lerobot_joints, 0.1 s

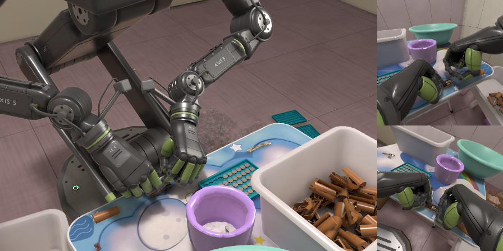R joints -18 54 -20 123 24 -41 54, 337 -225 27, 1 35 -94, 100 -2 1, 0, tips 17 39 104, 20 52 106, 6 44 66, -10 42 58, -21 40 53. L joints 32 9 -87 91 -15 -42 101, 347 -192 14, 0 -61 -80, -95 25 -20, 0, tips 21 -44 81, 18 -41 122, 6 -44 75, -10 -40 66, -22 -39 60. Torso joints 235. Camera 827 -602 624, -57 57 -59, 71 71 0
{"right_j1.pos": -18.3, "right_j2.pos": 54.1, "right_j3.pos": -19.6, "right_j4.pos": 123.3, "right_j5.pos": 24.1, "right_j6.pos": -40.9, "right_j7.pos": 53.9, "right_grip.pos": 0, "right_thumb_x.pos": 17.3, "right_thumb_y.pos": 39.4, "right_thumb_z.pos": 104.2, "right_index_x.pos": 20.2, "right_index_y.pos": 51.5, "right_index_z.pos": 106.3, "right_middle_x.pos": 6.4, "right_middle_y.pos": 43.9, "right_middle_z.pos": 65.6, "right_ring_x.pos": -9.6, "right_ring_y.pos": 41.8, "right_ring_z.pos": 58.3, "right_little_x.pos": -21.3, "right_little_y.pos": 40.5, "right_little_z.pos": 52.9, "left_j1.pos": 31.7, "left_j2.pos": 9.3, "left_j3.pos": -86.9, "left_j4.pos": 91.0, "left_j5.pos": -15.2, "left_j6.pos": -41.6, "left_j7.pos": 101.2, "left_grip.pos": 0, "left_thumb_x.pos": 20.8, "left_thumb_y.pos": -44.3, "left_thumb_z.pos": 80.5, "left_index_x.pos": 18.4, "left_index_y.pos": -41.0, "left_index_z.pos": 121.7, "left_middle_x.pos": 5.9, "left_middle_y.pos": -44.0, "left_middle_z.pos": 74.7, "left_ring_x.pos": -10.0, "left_ring_y.pos": -40.2, "left_ring_z.pos": 66.3, "left_little_x.pos": -22.2, "left_little_y.pos": -38.7, "left_little_z.pos": 59.9, "t1.pos": 234.9}

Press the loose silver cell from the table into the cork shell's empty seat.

{"right_j1.pos": -18.4, "right_j2.pos": 54.0, "right_j3.pos": -19.6, "right_j4.pos": 123.4, "right_j5.pos": 24.1, "right_j6.pos": -41.0, "right_j7.pos": 53.9, "right_grip.pos": 0, "right_thumb_x.pos": 19.3, "right_thumb_y.pos": 51.7, "right_thumb_z.pos": 97.3, "right_index_x.pos": 22.5, "right_index_y.pos": 40.7, "right_index_z.pos": 98.9, "right_middle_x.pos": 6.4, "right_middle_y.pos": 44.0, "right_middle_z.pos": 65.7, "right_ring_x.pos": -10.6, "right_ring_y.pos": 42.4, "right_ring_z.pos": 57.2, "right_little_x.pos": -20.9, "right_little_y.pos": 40.6, "right_little_z.pos": 52.9, "left_j1.pos": 31.8, "left_j2.pos": 9.6, "left_j3.pos": -87.4, "left_j4.pos": 91.7, "left_j5.pos": -15.2, "left_j6.pos": -42.8, "left_j7.pos": 101.1, "left_grip.pos": 0, "left_thumb_x.pos": 21.3, "left_thumb_y.pos": -44.5, "left_thumb_z.pos": 81.0, "left_index_x.pos": 15.8, "left_index_y.pos": -47.9, "left_index_z.pos": 124.3, "left_middle_x.pos": 5.8, "left_middle_y.pos": -44.0, "left_middle_z.pos": 74.6, "left_ring_x.pos": -10.1, "left_ring_y.pos": -40.2, "left_ring_z.pos": 66.2, "left_little_x.pos": -21.8, "left_little_y.pos": -38.4, "left_little_z.pos": 60.7, "t1.pos": 234.7}
